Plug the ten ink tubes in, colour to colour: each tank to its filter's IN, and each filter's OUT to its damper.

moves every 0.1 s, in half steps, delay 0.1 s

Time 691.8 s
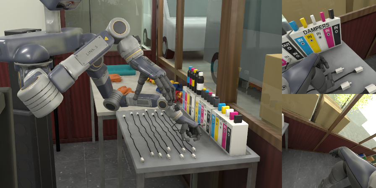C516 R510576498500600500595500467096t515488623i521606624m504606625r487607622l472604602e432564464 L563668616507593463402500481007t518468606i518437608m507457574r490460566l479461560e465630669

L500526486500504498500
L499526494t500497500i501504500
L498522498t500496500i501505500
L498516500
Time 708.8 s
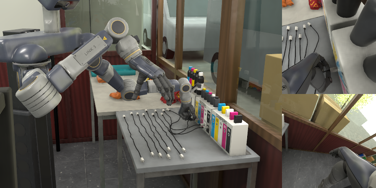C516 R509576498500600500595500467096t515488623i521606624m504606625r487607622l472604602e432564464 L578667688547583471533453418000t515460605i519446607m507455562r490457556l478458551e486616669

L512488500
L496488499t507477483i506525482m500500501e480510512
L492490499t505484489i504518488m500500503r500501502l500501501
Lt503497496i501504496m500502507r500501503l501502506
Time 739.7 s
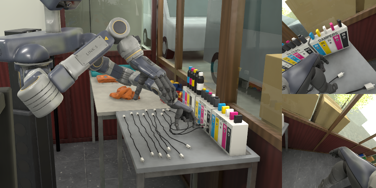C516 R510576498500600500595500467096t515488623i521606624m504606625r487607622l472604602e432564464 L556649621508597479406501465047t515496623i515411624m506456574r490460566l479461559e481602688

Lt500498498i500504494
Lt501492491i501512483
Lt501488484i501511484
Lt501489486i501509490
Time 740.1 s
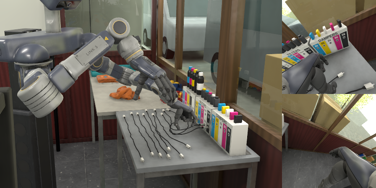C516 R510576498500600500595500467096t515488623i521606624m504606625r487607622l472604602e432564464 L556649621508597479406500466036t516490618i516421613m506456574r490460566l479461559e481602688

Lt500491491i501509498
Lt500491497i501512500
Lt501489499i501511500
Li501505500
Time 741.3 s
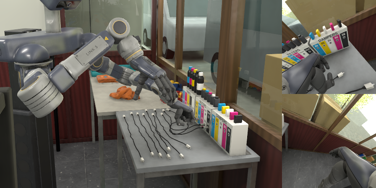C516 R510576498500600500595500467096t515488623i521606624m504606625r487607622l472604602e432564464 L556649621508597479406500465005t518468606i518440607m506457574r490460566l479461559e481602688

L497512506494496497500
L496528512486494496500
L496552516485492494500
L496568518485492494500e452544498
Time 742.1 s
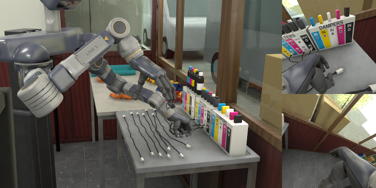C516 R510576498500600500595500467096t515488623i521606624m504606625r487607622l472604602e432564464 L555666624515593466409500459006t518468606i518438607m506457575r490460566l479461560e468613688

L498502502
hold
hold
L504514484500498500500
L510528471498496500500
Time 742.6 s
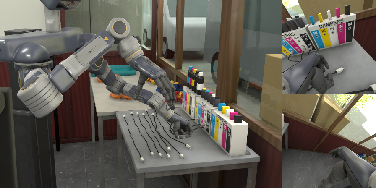C516 R510576498500600500595500467096t515488623i521606624m504606625r487607622l472604602e432564464 L555667624515593466409500459006t518468606i518438607m506457575r490460566l479461560e467614687

L507532477
L503526490500498500500t500496500i500504500
L500520498t500495500
L498516500i500505500e504502497
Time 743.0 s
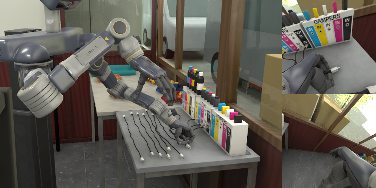C516 R510576498500600500595500467096t515488623i521606624m504606625r487607622l472604602e432564464 L557674620516593466410500457005t518468606i518438608m506457575r490460566l479461560e469618682

Li501505500
L498502502t500499500i501505500
Lt500499500i501505500
L498500500t500498498i500504498m500500499r500500499l500500499
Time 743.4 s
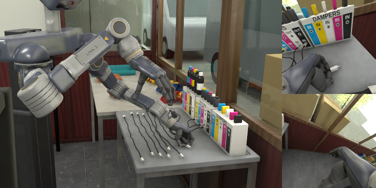C516 R510576498500600500595500467096t515488623i521606624m504606625r487607622l472604602e432564464 L557676620516593466410500457000t518464607i519444608m506457575r490460566l479461560e469618682

Lt501488492i502512492m500500497r500500497l500500497
Lt503478484i505521483l501500497
Lt504476483i506522482m500500497r500500497
Li505521483m500500497r500500497l501499497
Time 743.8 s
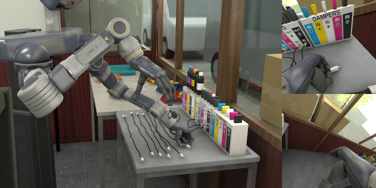C516 R510576498500600500595500467096t515488623i521606624m504606625r487607622l472604602e432564464 L557676620516593466410500457000t517462605i520447607m506456572r490460564l479461558e469618682

L500496500i505521484m500500497r500500497
L502482502t504476484m500500497r500500497
L503464506500498500500m500500497r500500497l500500498
L508442515500482500500
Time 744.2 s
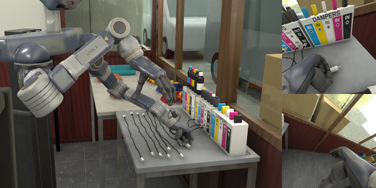C516 R510576498500600500595500467096t515488623i521606624m504606625r487607622l472604602e432564464 L557675620516593466410500457000t517462605i519448607m506456569r490460561l479460555e470618682

L509424523498466502500t505476482i505522483m500500497r500499497l500500498e519492496
L507418541496454503500e520490499
L506420563496446503500m500500497l500499498e518490498
L506436581496442503500e512492498
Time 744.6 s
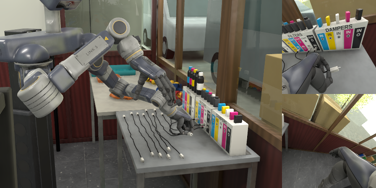C516 R510576498500600500595500467096t515488623i521606624m504606625r487607622l472604602e432564464 L560660626522592469422498438000t516462606i519448607m506456565r490459558l479460553e472616682

L502454591496440503500t505475482i505522482m500499498r499499499e508494499
L501474601496440503500e504498501
L503490603496440503500e504500499
L507508604496440503500i505523482r500498499l500499500e507500495
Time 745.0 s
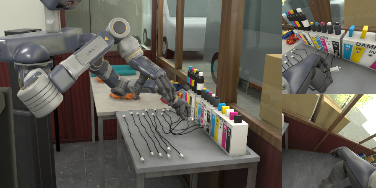C516 R510576498500600500595500467096t515488623i521606624m504606625r487607622l472604602e432564464 L561649645532592477456493410000t516462606i519448607m507456563r490459556l478459551e473615683

L510524596498440502500e513500490
L515540587498440504500e525500481
L521550573496442503500e538498473
L525552554498450502500
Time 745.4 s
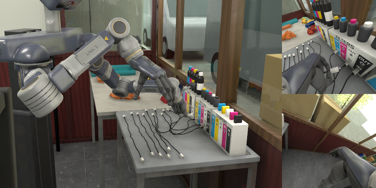C516 R510576499500600500595500467096t515488623i521606624m504606625r487607622l472604602e432564464 L564654667537592490501489401000t516462606i519448607m506455563r490457556l478458551e476615680

L524548533498460502500
L520536519500478500500
L515526510
L507514505
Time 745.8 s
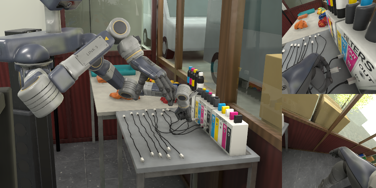C516 R510576498500600500595500467096t515488623i521606624m504606625r487607622l472604602e432564464 L570665676537593499530487405000t516462606i519448607m506455563r490457556l478458551e484615674

L502506500500500500500
hold
hold
hold
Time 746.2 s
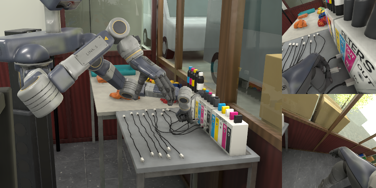C516 R510576498500600500595500467096t515488623i521606624m504606625r487607622l472604602e431564464 L571667677537593500530488405000t516462606i519448607m506455563r490457556l478458551e485614673

L516506504496488503500
L529512508493478507500
L526508503495484505500
L516502502
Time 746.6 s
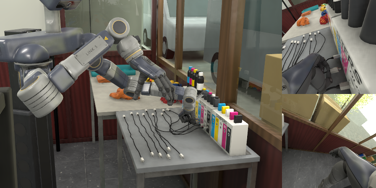C516 R510576498500600500595500467096t515488623i521606624m504606625r487607622l472604602e432564464 L575669678534594501540486409000t516462606i519448607m506455563r490457556l478458551e491611669

L510498501500498500500
L508496501
L512486502501500492500
L518478500502500486500
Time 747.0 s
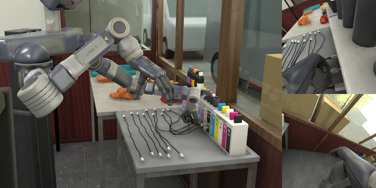C516 R510576499500600500595500467096t515488623i521606624m504606625r487607622l472604602e431564464 L577669678534594501542486410000t515461606i519448608m506455563r490457556l478458551e495609666

L516482500
Lt508475481i506524480
hold
L517490496501502496500
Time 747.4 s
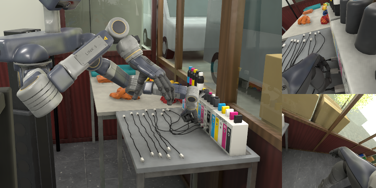C516 R510576499500600500595500468096t515488623i521606624m504606625r487607622l472604602e432564464 L577668679538593502542485411000t513461606i519448608m507455563r490457556l478458551e494610667

hold
L517490496503502492500
L519490496503502490500
L519490496501502492500
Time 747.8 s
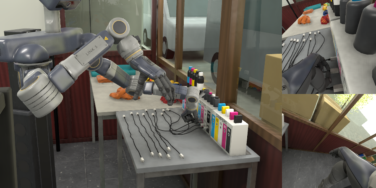C516 R510576499500600500595500467096t515488623i521606624m504606625r487607622l472604602e432564464 L578668679539592503543485411000t513460606i519447608m507455563r490457556l478458551e494610666

L519488496
L519488496501504494500
hold
hold
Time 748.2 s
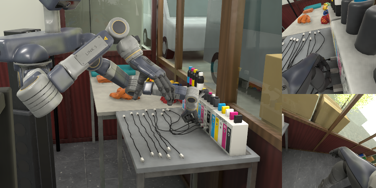C516 R510576498500600500595500467096t515488623i521606624m504606625r487607622l472604602e432564464 L578668678541591503543484411000t513460606i519447608m507455563r490457556l478458551e493610667

L519486496
L521484497503504494500
L523482495503504492500
L527484495501502490500
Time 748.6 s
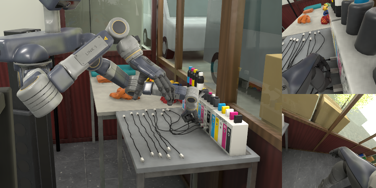C516 R510576498500600500595500467096t515488623i521606624m504606625r487607622l472604602e432564464 L579667678542591504542484411000t513460606i519447608m507455563r490457556l478458551e493610667

L523488495501502490500
L525486497
R500500500 L529484498
L531484498
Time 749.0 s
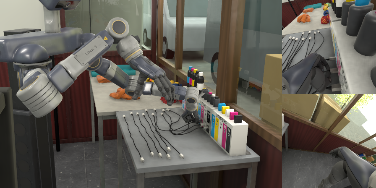C516 R509576498500600500595500467096t515488623i521606624m504606625r487607622l472604602e432564464 L580667678544590504543483411000t513459606i519446608m507455563r490457556l478458551e493611666

L534484498
L536482499
hold
hold
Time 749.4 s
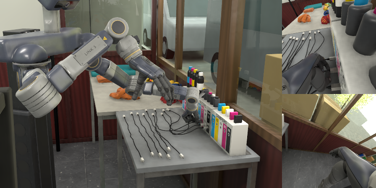C516 R509576498500600500595500467096t515488623i521606624m504606625r487607622l472604602e432564464 L580667678544590504544483412000t513458606i519445608m507455563r490457556l478458551e494610665

L512486500e496494514
L494486499t508478482i506525481
L492488499t507484488i504520486m500500503r500501502l501501501
L492488497t505497496i501505495m500502507r500501503l501501503
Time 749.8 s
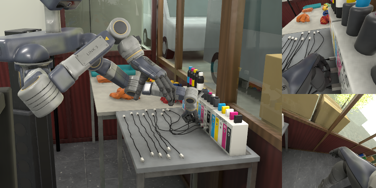C516 R510576498500600500595500467096t515488623i521606624m504606625r487607622l472604602e432564464 L580667678546589504542483411000t513459606i519445608m507455563r490457556l478458551e492611668

L495488495t504509500i499493499m500500508r500502508l501502507
Lt504510500i499491499m500501508r500501505
Lt503510501i499492500m500500505
Lt501504500m500500502r500500502l500501502
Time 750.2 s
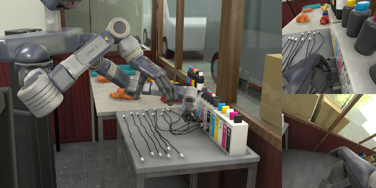C516 R510576498500600500594500467096t515488623i521606624m504606625r487607622l472604602e431564464 L579666678546589504541483410004t517467606i518439607m507457572r490459563l479460558e491611669

Li500500501m500500501
Li500501500r500500502
Lt500499500r500500502l500500501
L494496499
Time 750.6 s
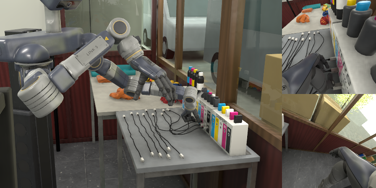C516 R510576498500600500595500467096t515488623i521606624m504606625r487607622l472604602e431564464 L579666678546589504541483410007t518469606i518437608m507457574r490459565l479461559e491611669

L485486494r500501501
L473474488500502500500
L465470475502516500500
L457468458504532499500
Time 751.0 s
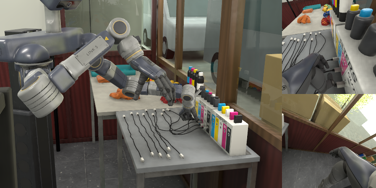C516 R510576498500600500595500467096t515488623i521606624m504606625r487607622l472604602e432564464 L575662676546589503539483409006t518468606i518437608m507457574r490460566l478461560e489612671

L452470437506546499500e448524530
L448474419506556499500e448520528
L450482403506562501500e453518520
L451488395508562501500e464514511
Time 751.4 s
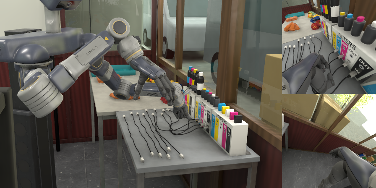C516 R510576499500600500595500467096t515488623i521606624m504606625r487607622l472604602e432564464 L565656660546588490503487401006t518468606i518437608m507457574r490460566l478461560e477617677

L454494391508560499500e475510507
L458498390506558499500e485506504
L460504390506558501500e496502501
L462508390506558501500e504498499
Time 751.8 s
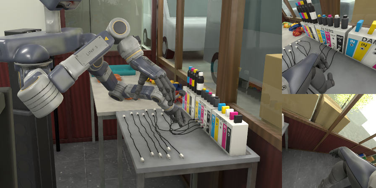C516 R510576498500600500595500467096t515488623i521606624m504606625r487607622l472604602e432564464 L555656636538589476459493409006t518468606i518437608m507457574r490460566l478461560e471620679

L466512391506560499500e510494499
L471518395506562499500e516490500
L476522408506562501500e518486502
L482526423506560501500e519480507
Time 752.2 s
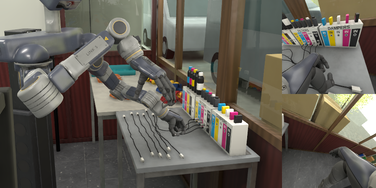C516 R510576498500600500595500467096t515488623i521606624m504606625r487607622l472604602e432564464 L548659612524591467423497436006t518468606i518437608m507457574r490460566l478461560e473619679

L489524446504554499500e519476512
L494522467504544499500e514476514
L498518486502530500500
L501514494500518500500
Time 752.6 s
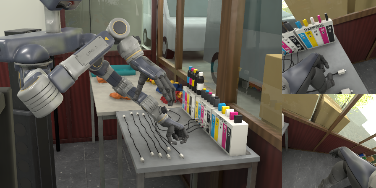C516 R510576498500600500595500467096t515488623i521606624m504606625r487607622l472604602e432564464 L545665601511593464405500469006t518468606i518437608m507457574r490460566l478461560e477614681

L502510498500508500500
hold
hold
L498500502
hold
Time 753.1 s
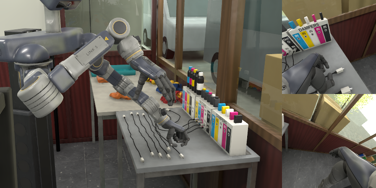C516 R510576498500600500595500467096t515488623i521606624m504606625r487607622l472604602e432564464 L545667600509593463403499474006t518468606i518437608m507457574r490460566l478461560e477613682

hold
L502514484500502498500
L506530469502502498500
L505532474
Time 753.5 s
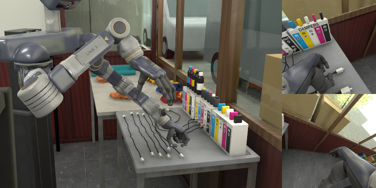C516 R510576498500600500595500467096t515488623i521606624m504606625r487607622l472604602e432564464 L546668599509593463403500475006t518468606i518437608m507457574r490460566l478461560e477614681

L502528488t500497500i501504500e506510485
L498522498t500496500i501505500e501506494
L498516502
L498508502i500505500
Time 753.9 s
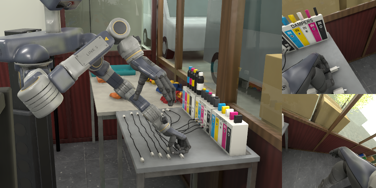C516 R510576498500600500595500467096t515488623i521606624m504606625r487607622l472604602e432564464 L547675595509593464403500475003t518466606i518440608m507457574r490460566l478461560e479617676

Lt499498500i500505500
Li500505500
Lt500498498i501504498
Lt502489493i503511492m500499498r500500498l501499498
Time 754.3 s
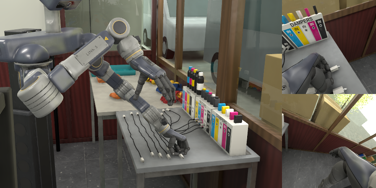C516 R510576498500600500595500467096t515488623i521606624m504606625r487607622l472604602e432564464 L546676595510593464403500475000t518464606i519445608m507457574r490460566l478461560e478617676

Lt503479485i505520484m500500497r500500497
Lt503477485i505521484m500500497l501500497
Lt502482489i504516489m500500497r500500497l501500497
L500494502t502486493i503512493m500500497r500500497
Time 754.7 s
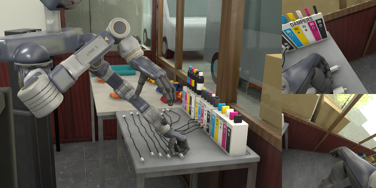C516 R510576498500600500595500467096t515488623i521606624m504606625r487607622l472604602e432564464 L547676595509593464403500475000t518462605i519448606m507457571r490460563l479460558e478617676

L501480504t501489495i502510495m500500497r500500497l500500498
L505462509498496500500m500500497r500500497l500500498
L509442523494480503500i502511494m500500497l500500498e503488510
L512428544489464507500m500500497r500499497l500499498e498490514
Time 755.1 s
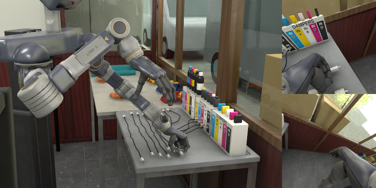C516 R510576498500600500595500467096t515488623i521606624m504606625r487607622l472604602e432564464 L547672596510593464403500474000t517463606i519447607m507457567r490460560l479460555e479616677

L513426570485454508500e485492520
L510432592485448510500t502485491i502514491m500499498l500499498e472494527
L510444610485450508500t503483489i503516489r499499499e464494530
L509458616487454508500t503480487i503518487m500499498l500499499e460494531
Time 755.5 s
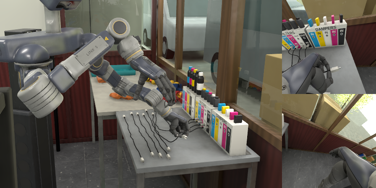C516 R510576498500600500595500467096t515488623i521606624m504606625r487607622l472604602e432564464 L550658608516590459414492449000t517463606i520447608m507457565r490459558l479459553e475614682

L509470620487456508500t503481488r500499499l500499499e460496527
L510478622487456508500t503483490i503515490m500499499r500499499e461496523
L510488624489458509500t502488493i502511493m500499499e463496519
L508496622489458507500r500499499e470496516
